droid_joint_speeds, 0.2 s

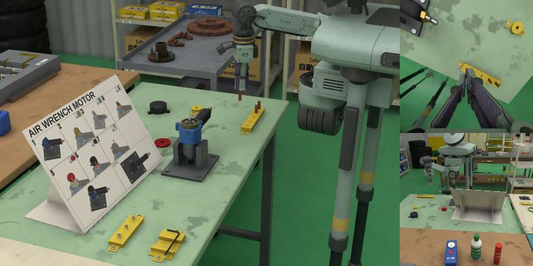R joints 91 106 -62 122 -61 104 3, 542 -151 165, 1 0 -100, 57 -82 1, 2. Torso joints 572. Base. Camera -219 1513 905, 43 -78 -45, -88 -48 -1

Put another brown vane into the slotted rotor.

[-0.67, 0.18, 0.28, -0.09, 0.28, 0.14, -0.54, 1.00, 0.000, 0.000, 0.000, 0.00]
